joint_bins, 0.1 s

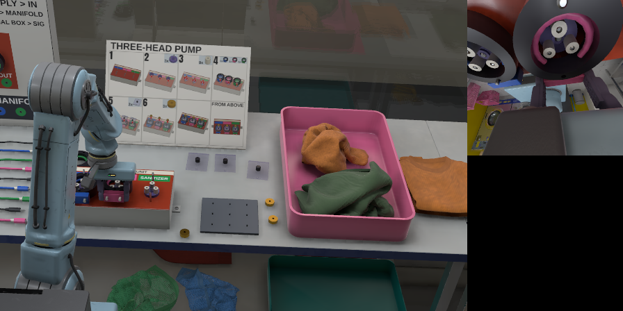R joints 12 17 6 125 -19 56 -20, 405 -49 98, -18 0 -98, 1 -100 0, 49. Torso joints 470. Camera -809 -322 1177, 79 -3 -61, 1 -100 5

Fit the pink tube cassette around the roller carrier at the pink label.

128 129 128 128 128 127 128 140 128
